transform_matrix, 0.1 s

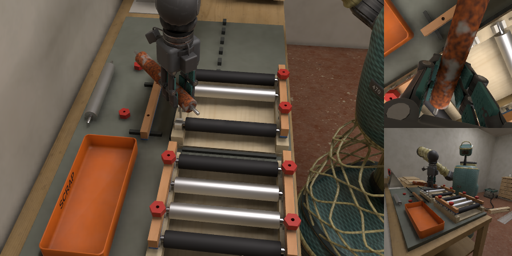R 736 -62 175, 1 -5 -100, -97 -26 0, 33. Base. Camera 977 692 814, -25 -68 -69, -94 34 0
matrix: 0.257 -0.966 0.009 0.736 -0.965 -0.257 -0.047 -0.062 0.048 0.003 -0.999 0.175; gripper: 0.033
base: 0.000 0.000 0.000

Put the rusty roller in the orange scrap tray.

matrix: 0.032 -0.999 0.010 0.780 -0.999 -0.033 -0.032 -0.060 0.032 -0.009 -0.999 0.176; gripper: 0.001
